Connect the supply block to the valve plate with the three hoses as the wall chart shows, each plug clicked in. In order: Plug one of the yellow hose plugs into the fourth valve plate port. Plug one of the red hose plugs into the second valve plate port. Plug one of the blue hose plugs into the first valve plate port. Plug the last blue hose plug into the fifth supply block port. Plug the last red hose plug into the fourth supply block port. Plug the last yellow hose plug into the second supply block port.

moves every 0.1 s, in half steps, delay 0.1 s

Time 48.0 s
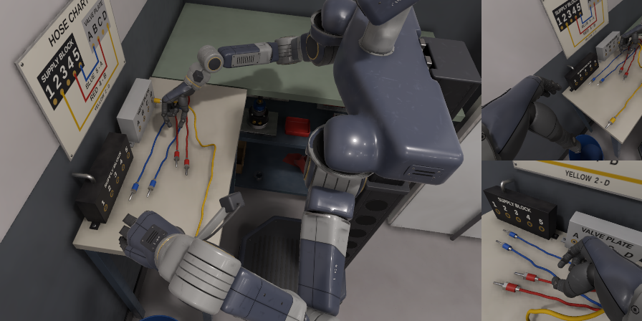C552 R459705447502587450400500497009t515529624i516564625m506544574r490540566l478539559e554673510 L475644320501596527584514447096t515512623i521394624m504394625r487393622l472396602e540660282

R502518497
R503508500499498502500
hold
hold
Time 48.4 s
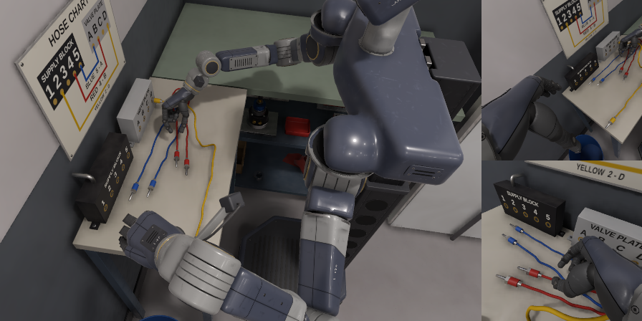C552 R460708446503587450400500493009t515529624i516564625m506544574r490540566l478539559e554674509 L475644320501596527584514447096t515512623i521394624m504394625r487393622l472396602e540660282

hold
R503510490t500502500i500498500
R502524477t500507498i500493498m500500498r500500498l501500499
R504530471t500501500i499500500m500500501r500501500l501500500e490510490
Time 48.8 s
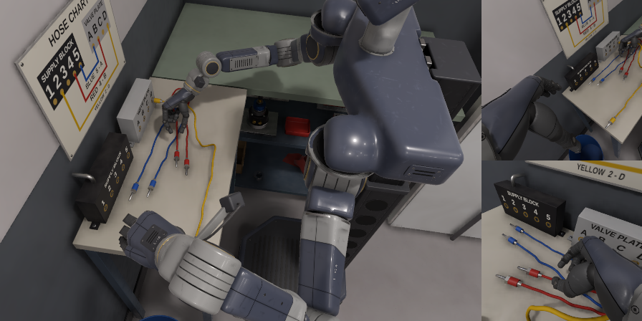C552 R460710445503587450400500493007t515531624i516562625m506544574r490540566l478539559e554676508 L475644320501596527584514447096t515512623i521394624m504394625r487393622l472396602e540660282

R504530474t500498501m500500501r500500501e493510490
R503530482r500500501
R503526490500500500500
R504526495i500501500
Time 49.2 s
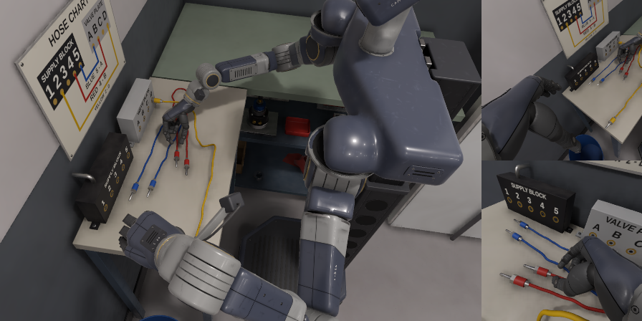C552 R460717440504587450400500493008t515530625i515563625m506544574r490540566l479539559e553678506 L475644320501596528584514447096t515512623i521394624m504394625r487393622l472396602e540660282

R502524497
R501518498
R502512501
R502506501
